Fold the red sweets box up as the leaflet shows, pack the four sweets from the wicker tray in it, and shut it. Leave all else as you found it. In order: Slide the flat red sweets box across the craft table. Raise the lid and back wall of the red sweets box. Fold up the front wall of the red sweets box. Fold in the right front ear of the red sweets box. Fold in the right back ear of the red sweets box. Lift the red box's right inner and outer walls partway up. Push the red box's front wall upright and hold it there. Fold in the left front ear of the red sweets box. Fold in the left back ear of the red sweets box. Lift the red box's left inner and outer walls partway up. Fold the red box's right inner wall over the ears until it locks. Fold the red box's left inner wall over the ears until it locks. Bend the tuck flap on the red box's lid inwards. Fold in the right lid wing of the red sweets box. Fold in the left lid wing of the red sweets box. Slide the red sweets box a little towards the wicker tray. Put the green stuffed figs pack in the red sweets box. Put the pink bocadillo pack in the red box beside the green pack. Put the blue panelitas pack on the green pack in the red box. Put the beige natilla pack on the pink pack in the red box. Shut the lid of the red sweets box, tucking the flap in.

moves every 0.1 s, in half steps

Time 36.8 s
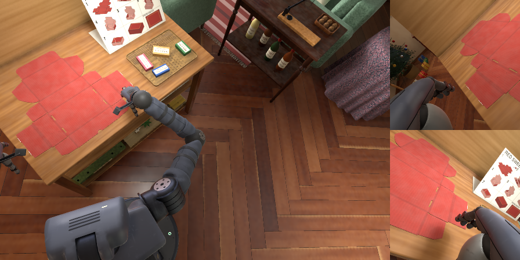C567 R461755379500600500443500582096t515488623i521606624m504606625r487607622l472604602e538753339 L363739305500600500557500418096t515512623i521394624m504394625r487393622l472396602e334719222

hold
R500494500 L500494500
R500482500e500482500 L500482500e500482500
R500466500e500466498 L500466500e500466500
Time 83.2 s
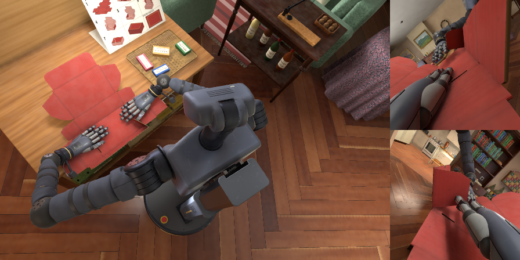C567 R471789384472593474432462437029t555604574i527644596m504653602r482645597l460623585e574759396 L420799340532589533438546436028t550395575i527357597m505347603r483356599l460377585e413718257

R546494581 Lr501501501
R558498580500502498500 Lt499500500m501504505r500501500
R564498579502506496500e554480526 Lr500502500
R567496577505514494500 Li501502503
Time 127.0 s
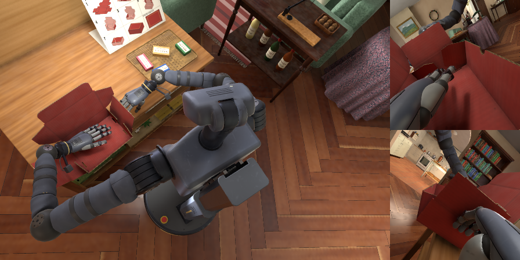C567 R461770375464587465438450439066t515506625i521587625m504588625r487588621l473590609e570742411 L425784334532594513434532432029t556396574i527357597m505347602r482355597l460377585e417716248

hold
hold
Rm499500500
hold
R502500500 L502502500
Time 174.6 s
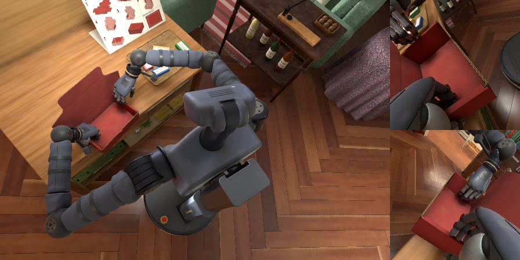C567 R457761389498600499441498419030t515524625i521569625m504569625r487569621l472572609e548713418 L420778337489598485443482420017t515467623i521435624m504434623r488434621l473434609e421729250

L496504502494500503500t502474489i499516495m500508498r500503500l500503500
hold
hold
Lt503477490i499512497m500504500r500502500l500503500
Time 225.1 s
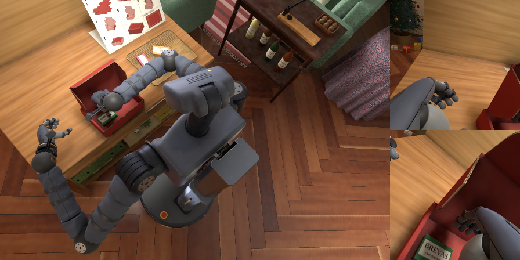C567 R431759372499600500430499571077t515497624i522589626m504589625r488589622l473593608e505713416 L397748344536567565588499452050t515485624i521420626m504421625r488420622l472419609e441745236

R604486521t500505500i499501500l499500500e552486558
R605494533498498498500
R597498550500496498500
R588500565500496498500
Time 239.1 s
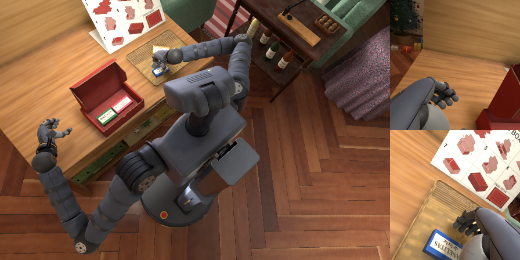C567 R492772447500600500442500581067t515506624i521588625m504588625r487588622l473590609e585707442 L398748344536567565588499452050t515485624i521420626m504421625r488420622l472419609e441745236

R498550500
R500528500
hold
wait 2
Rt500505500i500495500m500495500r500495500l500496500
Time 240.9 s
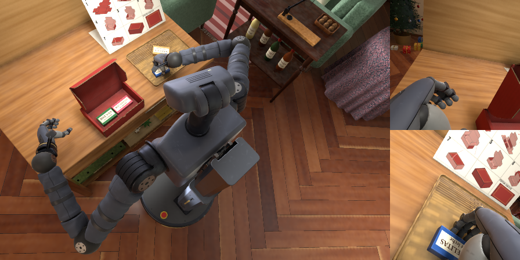C567 R492779448500600500442500581043t516514625i521572626m504573626r487572622l473572609e584710441 L397748344536567565588499452050t515485624i521420626m504421625r488420622l472419609e441745236

Rt500515498i500497499m500497499r500498499
R500488500t500513498i500495499r500498499
R500466500t499512498i500493499m500495499l500498500
R500436498
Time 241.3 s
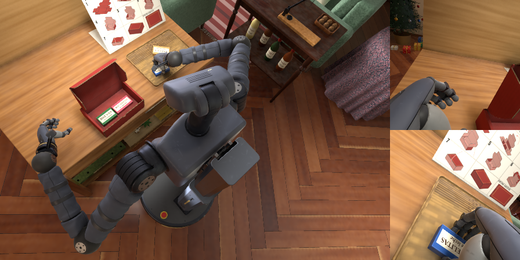C567 R492776448500600500442500582041t516517624i521573625m504573625r487573622l473571609e585709441 L397748344536567565588499452050t515485624i521420626m504421625r488420622l472419609e441745236

R499408494
R492404475500498500500r501499500e497458508
R484422442500494500500e479468510
R477452413500490498500
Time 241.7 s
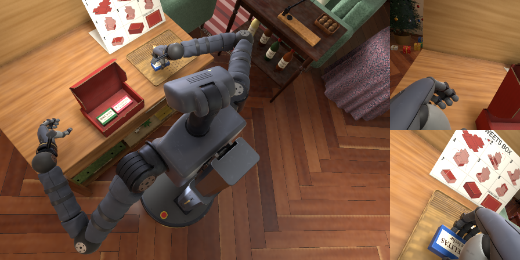C567 R490758441500600500441500580041t515517624i521573625m504573625r488573622l473569609e584702443 L398748344536567565588499452050t515485624i521420626m504421625r488420622l472419609e441745236

R472480399500488498500
R471496394498488500500
R469500392498488500500
R467498392500488500500e403512500
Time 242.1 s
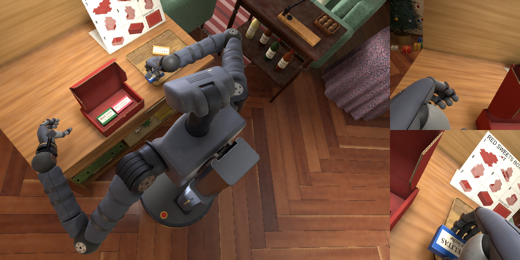C567 R484755419500600500434500575041t515517624i521573625m504573625r488573622l473569609e569705445 L398748344536567565588499452050t515485624i521420626m504421625r488420622l472419609e441745236

R463498394500488500500e396508495
R454500399500490500500e387512486
R441502406498492500500e378514474
R430502413498494500500e379516464
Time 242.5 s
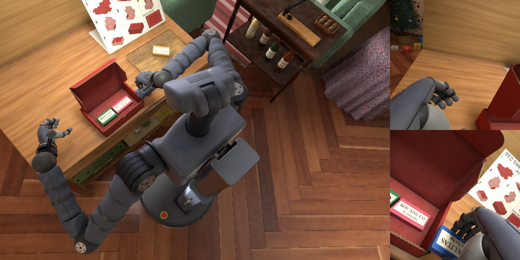C567 R476755400500600500429500570041t515517624i521573625m504573625r488573622l473569609e545707442 L398748344536567565588499452050t515485624i521420626m504421625r488420622l472419609e441745236

R424500418e382512454
R422500420500498500500e389510446
R422500422500498500500e397504441
R417502431500498500500
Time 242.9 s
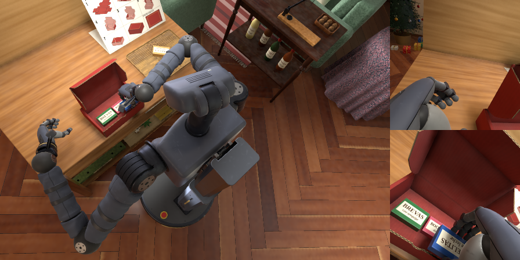C567 R457755380501600500427501568041t515517624i521573625m504573625r488573622l473569609e520709430 L397748344536567565588499452050t515485624i521420626m504421625r488420622l472419609e441745236

R407506446
R399512462500498502500
R394516479
R416514492e462496460
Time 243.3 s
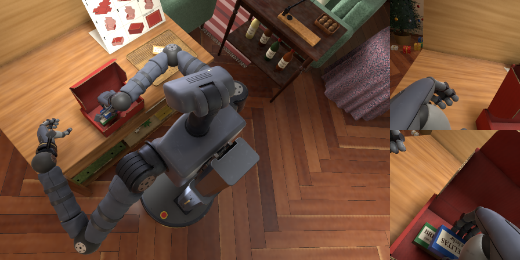C567 R436758371501600500426501568041t515517624i521573625m504573625r488573622l473569609e505710417 L397748344536567565588499452050t515485624i521420626m504421625r488420622l472419609e441745236

R460506500
hold
R502498504
hold
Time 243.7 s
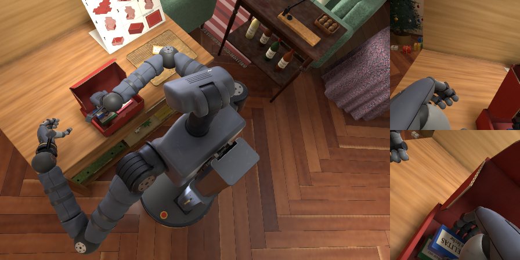C567 R430758371500600500426500567041t515517624i521573625m504573625r488573622l473569609e503710415 L398748344536567565588499452050t515485624i521420626m504421625r488420622l472419609e441745236

R500514502
R500538504
R500552504
R500554502e511548493
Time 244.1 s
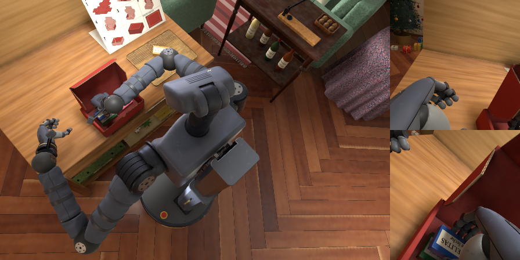C567 R430765371500600500426500567041t515517624i521573625m504573625r488573622l473569609e504713415 L397748344536567565588499452050t515485624i521420626m504421625r488420622l472419609e441745236

R500546500e511552489
R502536500e511542491
R502520500e507524495
Re502510498
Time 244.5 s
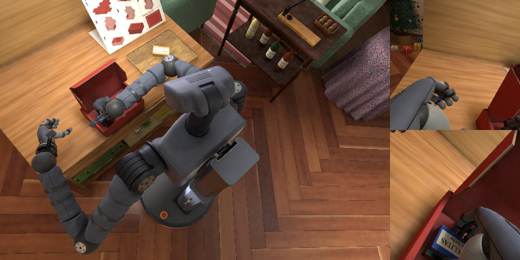C567 R430773371500600500426500567041t515517624i521573625m504573625r488573622l473569609e506722413 L397748344536567565588499452050t515485624i521420626m504421625r488420622l472419609e441745236

R500500500
hold
hold
R500498500t500506499i500497499m500498499r500499500
R500494500t500501500i500500501m500499500r500499500
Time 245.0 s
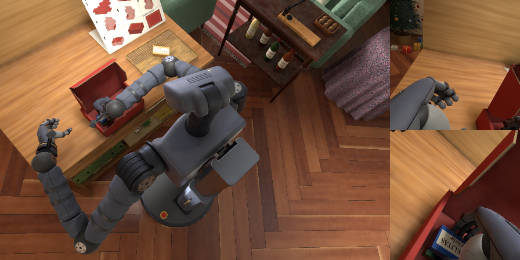C567 R430773371500600500426500567041t515517624i521573625m504573625r488573622l473569609e506722413 L397748344536567565588499452050t515485624i521420626m504421625r488420622l472419609e441745236

R500490500t500499500i500502500m500502500r500502500l500502500
R500482500t500498500i500503500m500503500r500503500l500503500
R500454500t500496500i500504500m500504500r500505500l500505500
R506428501t500493500i500508500m500509500r500510500l500512500
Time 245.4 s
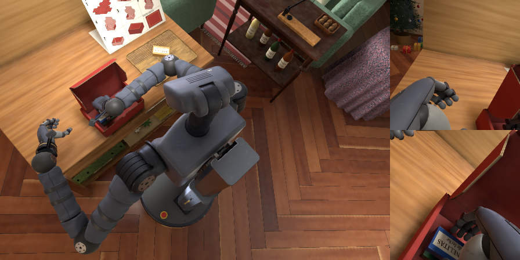C567 R430768371500600500426500567047t515514624i521576625m503576625r488576622l473572609e505720413 L397748344536567565588499452050t515485624i521420626m504421625r488420622l472419609e441745236

R528426501t500486500i500516500m500516500r500515500l500519499
R554442503t500487500i500516500m500516500r500516500l500518498
R582464508e534488542
R597484516e545476553
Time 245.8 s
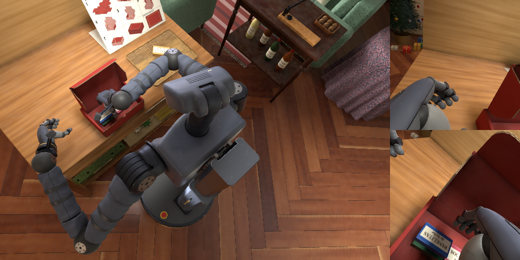C567 R438756372499600500426500567076t515501624i522592626m503592626r488592622l473592608e509716419 L397748344536567565588499452050t515485624i521420626m504421625r488420622l472419609e441745236

R597496534500502498500l500502500e556474558
R589498555500506498500e570480561
R581502569500508498500l500502499e581490558
R577502576500510498500
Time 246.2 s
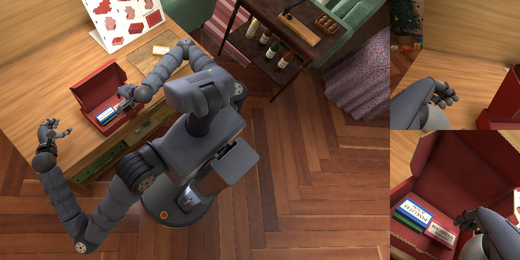C567 R458754380499600500428499569080t515499624i521594626m503594626r488595622l473593608e523712432 L397748344536567565588499452050t515485624i521420626m504421625r488420622l472419609e441745236

R574502580498510498500
R572500582500512498500
R564500587500514498500e605488537
R551500592500518500500e600482528
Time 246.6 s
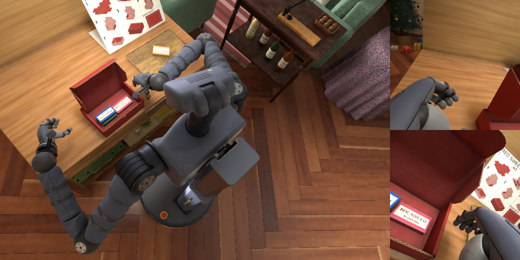C567 R475755400500600500435500576080t515499624i521594626m503594626r488595622l473593608e546711441 L398748344536567565588499452050t515485624i521420626m504421625r488420622l472419609e441745236

R536500598500522500500
R524500603500524500500
R518500604500526498500l499503499
R515500606500528498500
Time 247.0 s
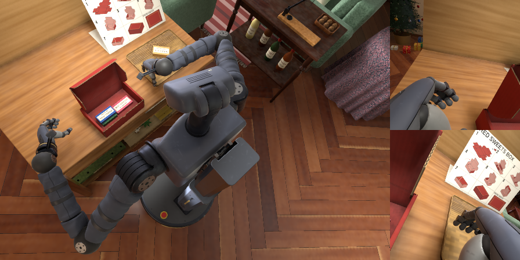C567 R482755422500600499449501586080t515499624i521594626m503594626r488595622l473593608e563708444 L398748344536567565588499452050t515485624i521420626m504421625r488420622l472419609e441745236

R513500606502528500500e540486502
R513502606502528500500
R513500606502528500500
R513500606500528500500
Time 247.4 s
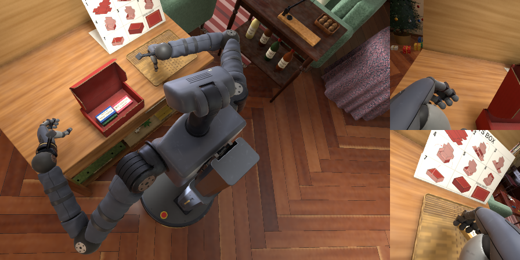C567 R485755445501600500468500595080t515499624i521594626m503594626r488595622l472596607e570706444 L398748344536567565588499452050t515485624i521420626m504421625r488420622l472419609e441745236

R514500604500528500500
R514500604502528500500
R514504604502528500500
R512512602502526500500
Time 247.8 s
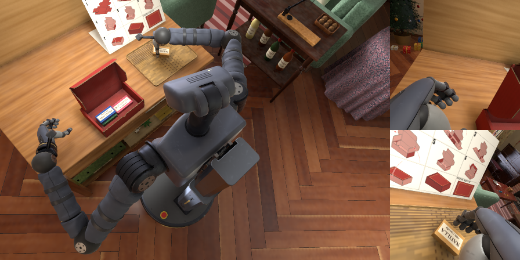C567 R488755468501600499489501599080t515499624i521594626m503594626r488595622l472596607e572706444 L398748344536567565588499452050t515485624i521420626m504421625r488420622l472419609e441745236

R510540581502522500500
R508562557502516500500
R505548529
R501518508
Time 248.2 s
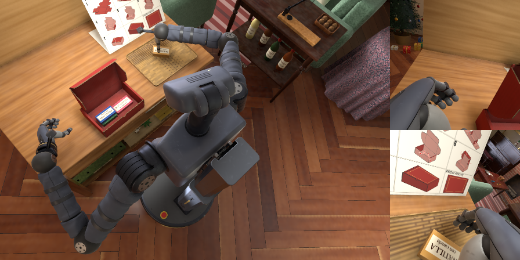C567 R489765481501600499501501600080t515499624i521594626m503594626r488595622l472596607e569710444 L397748344536567565588499452050t515485624i521420626m504421625r488420622l472419609e441745236

hold
hold
R498534500
R498566502
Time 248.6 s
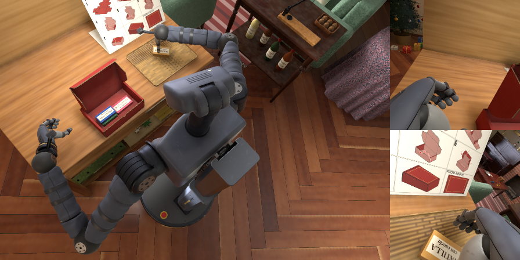C567 R489767481501600500501500600080t515499624i521594626m503594626r488595622l472596607e569711443 L398748344536567565588499452050t515485624i521420626m504421625r488420622l472419609e441745236

R498570502
R500550500
R500526498e496502500
Re496496502
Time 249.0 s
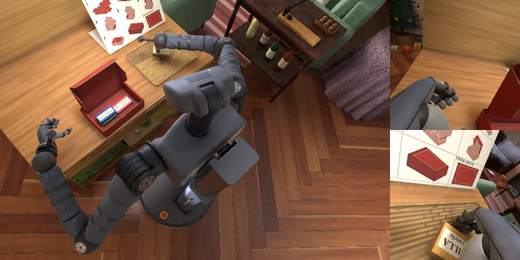C567 R489779481501600500501500600080t515499624i521594626m503594626r488595622l472596607e568715443 L397748344536567565588499452050t515485624i521420626m504421625r488420622l472419609e441745236

hold
hold
Rt500505500i500497500m501496500r500497500l500496501
R502500500i500496500m501495500r500496500l500496502
Rt500505500l500498501
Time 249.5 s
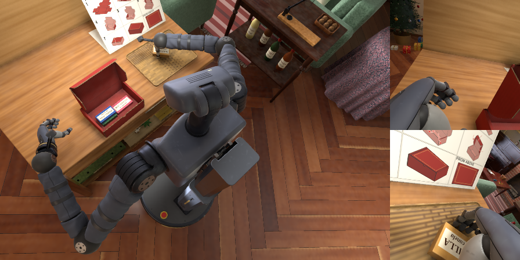C567 R489779481501600500501500600076t515501624i521592626m504592626r488593622l472593608e568715443 L397748344536567565588499452050t515485624i521420626m504421625r488420622l472419609e441745236

Rt499505500i500496500m500495500r500496500l500492501
Rt499505500i500496500m500495500r500496500
Rt500505500m500495500r500496500l500493501
Rt500504500i500496500m500495500r500496500l500495500
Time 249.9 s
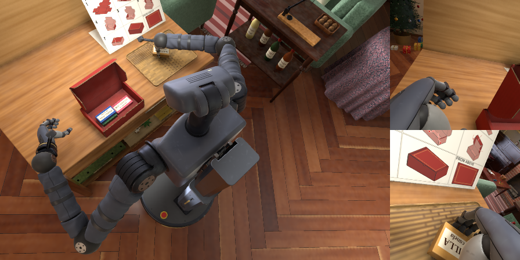C567 R489779481501600500501500600063t515508624i521587626m504585626r488588622l472584609e568715443 L397748344536567565588499452050t515485624i521420626m504421625r488420622l472419609e441745236

Rt500504500i500496500m500495500r500496500l500494500
Rt500504500i500496500m500495500r500496500
Rt500499500i500496500m500495500r500495500l500495500
Rt500499500i500495500m499500500r500495500l500495500
Ri500495500r500495500l500495500
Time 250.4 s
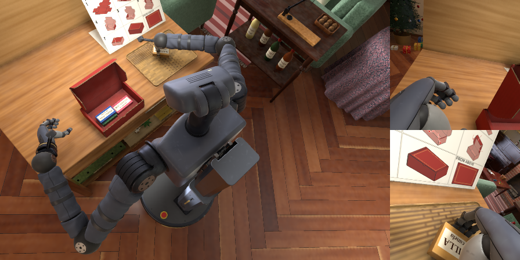C567 R489779481501600500501500600057t515509624i521582626m504580626r488582622l472577609e568715443 L397748344536567565588499452050t515485624i521420626m504421625r488420622l472419609e441745236

Ri500495500r500495500l500495500
Rt500505500i500499500m500498500r500495500l500502500
Rt501510499i500498499m501496499r500499499
Rt501515499i499496499m501495499r500499499
R500496500m500497499
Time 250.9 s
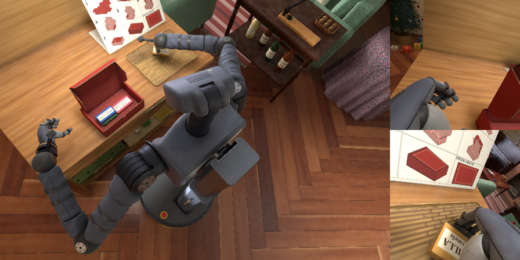C567 R489779481501600500501500600054t516510624i521579625m504579625r488579622l472576609e568715443 L397748344536567565588499452050t515485624i521420626m504421625r488420622l472419609e441745236

R500478500t500513499i500493499m500495499l500499500
R500454500
R498424498t499513499
R497404490500498500500
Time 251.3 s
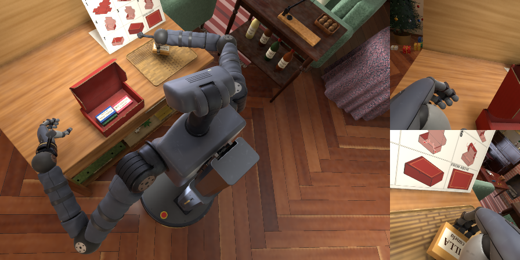C567 R489772481501600500501500600054t516511624i521579625m504579625r488579621l472575609e569712443 L397748344536567565588499452050t515485624i521420626m504421625r488420622l472419609e441745236

R494410463500492500500
R493432435498484500500e512468505
R489462412498478500500
R486486398500474500500
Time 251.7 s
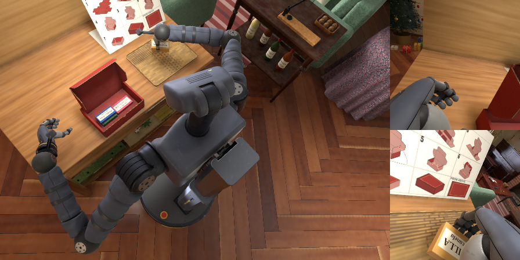C567 R487755469500600500490500600054t515510624i521579625m504579625r488579621l472575609e571706444 L398748344536567565588499452050t515485624i521420626m504421625r488420622l472419609e441745236

R487498392500472500500
R487500394498472500500
R487500394498472500500
R485500392498472500500e476504500
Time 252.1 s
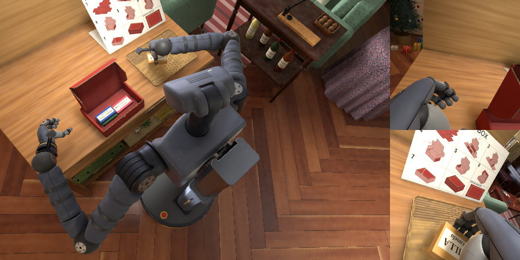C567 R484755446500600500470500595054t515510624i521579625m504579625r488579621l472575609e570708444 L398748344536567565588499452050t515485624i521420626m504421625r488420622l472419609e441745236

R485500392498472498500e468502501
R487498394500474500500e464504500
R487500394500474500500
R485500394498472500500
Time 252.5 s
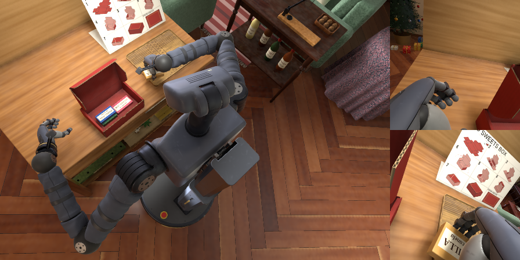C567 R481755423500600501451499587053t515510624i521579625m504579625r488579621l472575609e562709444 L397748344536567565588499452050t515485624i521420626m504421625r488420622l472419609e441745236

R481500394498472498500
R474500397500476500500
R460500401500478500500e408510479
R447500408498480500500e402506472
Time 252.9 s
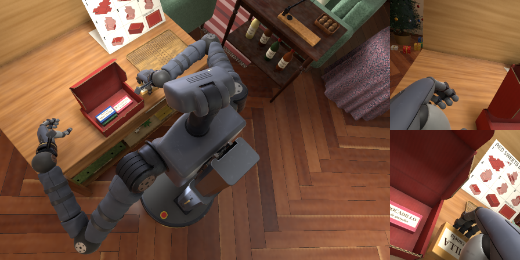C567 R475755400500600500436500577053t515510624i521579625m504579625r488579621l472575609e546713441 L398748344536567565588499452050t515485624i521420626m504421625r488420622l472419609e441745236

R434498417500484500500e399506464
R427500424500488500500e402508456
R420502434500490500500e410506453
R418506452500490500500e428500458
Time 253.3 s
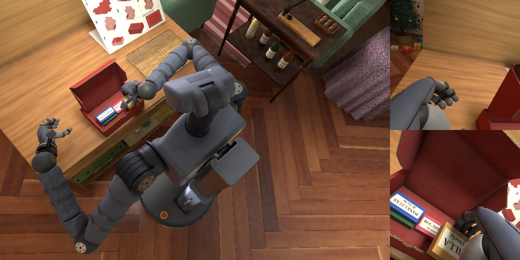C567 R462755385500600500429500571053t515510624i521579625m504579625r488579621l472575609e524714432 L397748344536567565588499452050t515485624i521420626m504421625r488420622l472419609e441745236

R423512502500492500500e468498481
R437518548e504496504
R465514549
hold
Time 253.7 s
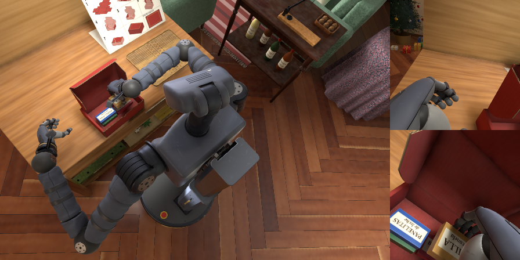C567 R446759388501600500426501567053t515510624i521579625m504579625r488579621l472575609e521713430 L397748344536567565588499452050t515485624i521420626m504421625r488420622l472419609e441745236

R502498504500500502500
R502498500500500502500
hold
R500504502
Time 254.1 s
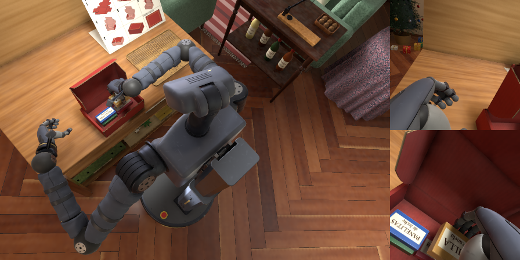C567 R446758388500600500426500567053t515510624i521579625m504579625r488579621l472575609e521713430 L397748344536567565588499452050t515485624i521420626m504421625r488420622l472419609e441745236

R500526500500496500500
R500548498500492500500
R500556500500494500500
R500552502
